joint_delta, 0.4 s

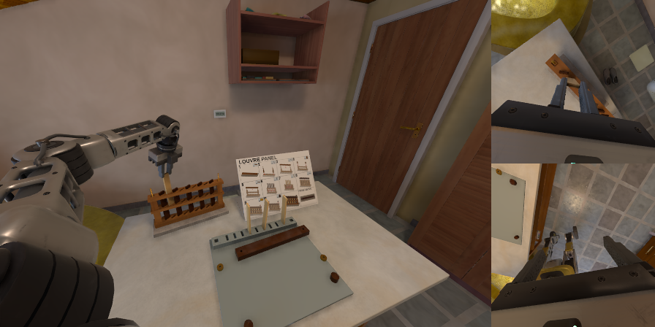R joints 123 58 -87 120 -59 107 -113, 320 -220 411, 0 0 -100, 0 -100 0, 110. L joints 115 83 -112 68 -108 92 84, 363 681 270, -7 34 -94, 98 17 -1, 24. Torso joints 478. Base. Head 39 25. Camera 112 58 584, 70 57 -42, 63 -78 0

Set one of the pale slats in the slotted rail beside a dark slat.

L443505483505519433524493 B500500500
